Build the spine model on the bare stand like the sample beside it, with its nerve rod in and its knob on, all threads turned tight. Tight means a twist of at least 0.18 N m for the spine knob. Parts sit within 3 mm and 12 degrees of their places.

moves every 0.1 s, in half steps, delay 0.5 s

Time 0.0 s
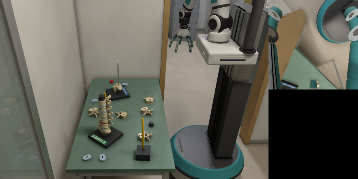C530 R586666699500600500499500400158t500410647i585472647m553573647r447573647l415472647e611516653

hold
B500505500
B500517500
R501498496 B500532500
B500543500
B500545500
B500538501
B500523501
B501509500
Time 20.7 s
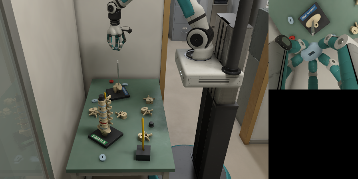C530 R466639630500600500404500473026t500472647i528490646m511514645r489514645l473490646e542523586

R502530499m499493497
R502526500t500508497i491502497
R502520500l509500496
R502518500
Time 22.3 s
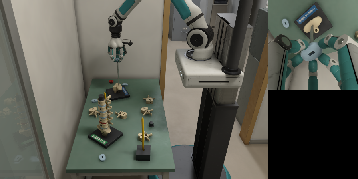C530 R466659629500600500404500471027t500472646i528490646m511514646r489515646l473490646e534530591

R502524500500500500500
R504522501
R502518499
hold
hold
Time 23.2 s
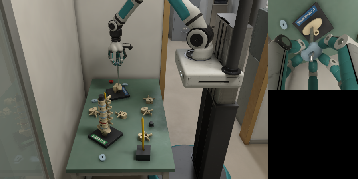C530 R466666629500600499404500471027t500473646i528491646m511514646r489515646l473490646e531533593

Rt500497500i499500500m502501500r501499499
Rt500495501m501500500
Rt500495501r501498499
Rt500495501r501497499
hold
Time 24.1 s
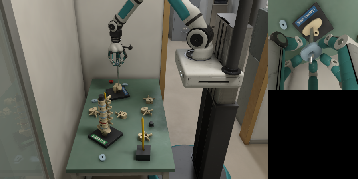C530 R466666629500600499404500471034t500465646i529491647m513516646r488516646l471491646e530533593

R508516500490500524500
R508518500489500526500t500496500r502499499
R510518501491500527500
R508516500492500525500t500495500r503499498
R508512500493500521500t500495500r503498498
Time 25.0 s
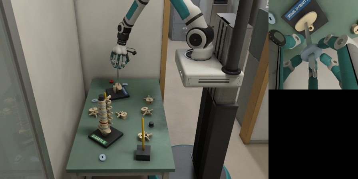C530 R467671630479597492407477472038t500460647i528490647m513516646r487517647l470491647e534532597

R508516500493500521500
R508518500492500523500
R510522501492502525500
R508530500494502517500t500495500m500499500r501498499
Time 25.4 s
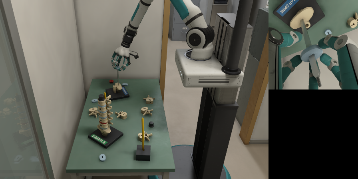C530 R467674630463592486412460473044t500454647i528490647m513517646r488518647l470491647e536533601

R504540499498500508500r501499500
R500552498r501498499l502500500
R500558498
R502558499
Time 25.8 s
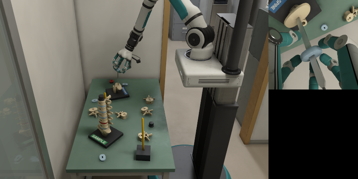C530 R468678630449584481420445476042t500453647i528491647m512516646r489517646l470491647e536536606

R502552499l502501500
R502544499l501501500
R502538499
R502532499
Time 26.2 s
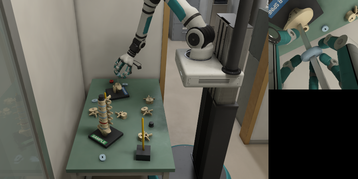C530 R468686630444580480423440478044t500448647i528491647m512516646r490516646l470491647e533543612

R502526499
R502520499
R502512499
R502506499
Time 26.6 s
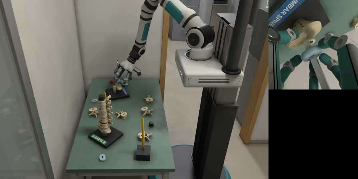C530 R468699630444580480423440478044t500448647i528491647m512516646r490516645l469491648e529552617

Rr500499500l499498501
Rr500499500
hold
Ri500499500
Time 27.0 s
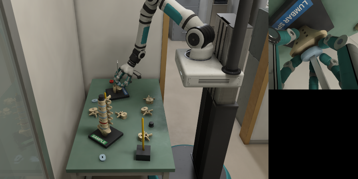C530 R468704630444580480423440478044t500448647i528491647m512516646r490516645l470493647e526557619

R500498500r500499500l500499500
Ri501500500r500500499
R500496498t500499500i501500500m501501500r499501500l499500500
R502496499t500498500i501500500l498500500
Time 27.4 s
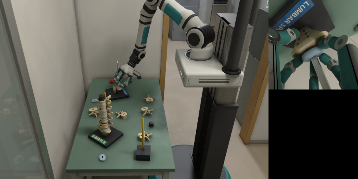C530 R468705630444580480423440478045t500448647i528491646m512516646r490517646l470494647e526558619

Ri502499500m501502500r499502500l498499500
Rt500496500i503499500m502503500r498503500l497499500
Rt500493500i509497500m506508500r494508500l492496500
Rt500490500i515495500m509514501r489513501l487493500
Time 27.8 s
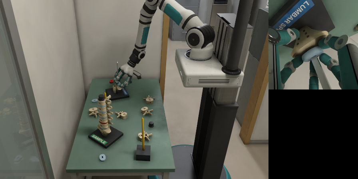C530 R468705630444580480423440478045t500448647i528491646m512516646r490517646l470494647e526558619

Rt500489500i519493500m512518501r486517501l482491500
Ri516494500m512518501r486517501l485493500
Rt500497500m511515500r489514500l488494499
R502496500m507510500r492510500l495497499
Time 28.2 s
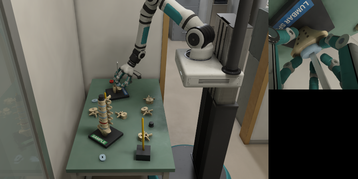C530 R468704630444580480423440478049t500446647i530491646m514517646r489518646l468494647e526557619

R510486502t500502500
R519472505t500503500i501500500
R525456506502498500500t500503500l501500500
R521442507504494501500t500503500
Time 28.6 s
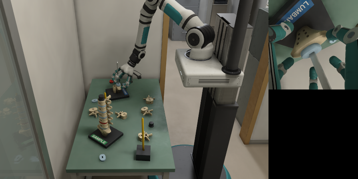C530 R468704630444580480423440478084t500434647i547485647m525534647r476534647l452486647e526557619

R505428503508484502500t500503500
R486414498513476505500t500503500
R476400496517470506500t500503500
R477388492521466505500t500503500
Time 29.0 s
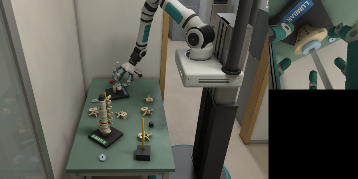C530 R470702631444580480423440478099t500435647i552483647m531543647r469543647l447483646e528555619

R480380489526464505500t500503500
R483376487530462504500t500503500
R488374489532462502500t500503500
R495374488534462503500t500503500
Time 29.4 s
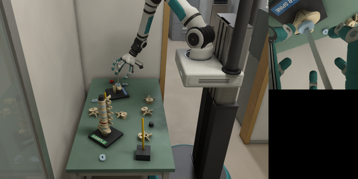C530 R471686632444580479427441466097t500438647i552483647m532544647r468544647l448483646e535543614

R501374490537464501500
R503374488539466500500t500502500
R507374489543468501500
R509376490545468501500
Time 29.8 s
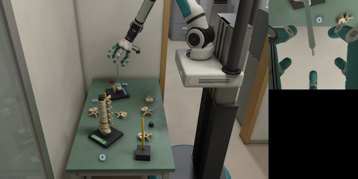C530 R466658630448583481445450433094t500442647i552483647m532544647r468544647l448483646e544528600

R510376492547470502500
R512376493549472502500
R510376492550474505500
R505378489550476505500
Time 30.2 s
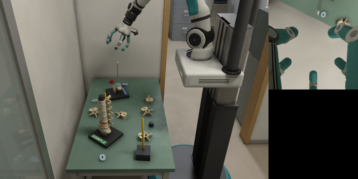C530 R466630628451587493466473410093t500445647i552483647m532544647r468544647l448483646e558516583

R494382484552474507500
R475392475554472508500
R443436463544470507500
R415488451530468504500
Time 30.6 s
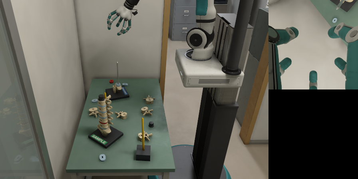C530 R467606626449586511485504401092t500445647i552483647m532544647r468544647l448483646e576511567

R406540449515472498500
R412570450503476495500
R426588452498482493500
R435594454494486492500
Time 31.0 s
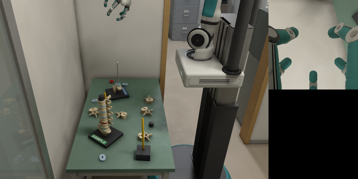C530 R464578622440572534505546411092t500445647i552483647m532544647r468544647l448483646e591511559

R445600455492488492500
R451606457490490489500
R460608457490490489500
R466610456490492489500
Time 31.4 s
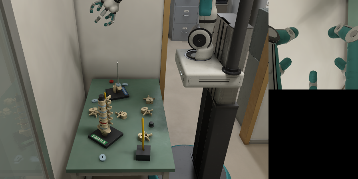C530 R444587611435571528524554419092t500445647i552483647m532544647r468544647l448483646e580511564

R474612458492494490500
R480612458492494490500
R488612460490496489500
R492614461491496487500
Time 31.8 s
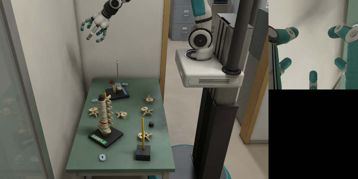C530 R432610600439577519534547419092t500445647i552483647m532544647r468544647l448483646e561513568

R497614462493496486500
R502614461493498486500
R508614461491500485500
R511612464492502482500
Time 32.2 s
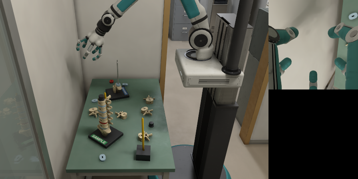C530 R426635590445583511542539418092t500445647i552483647m532544647r468544647l448483646e543520570

R510594470492504473500
R508576475490508466500
R506560483491510465500
R507550487494510466500
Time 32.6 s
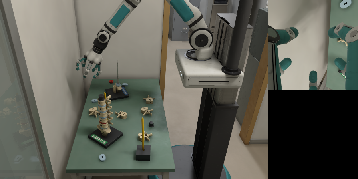C530 R425661581454589505547529417092t500445647i552483647m532544647r468544647l448483646e526530570

R511546488498510468500
R513548489499508473500
R510550492499506481500
R507546498499504489500
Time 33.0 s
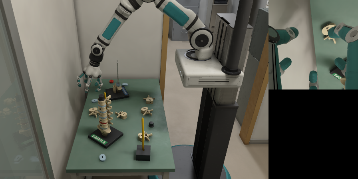C530 R428681575475597501548513413092t500445647i552483647m532544647r468544647l448483646e513543569

R504526499
hold
hold
hold
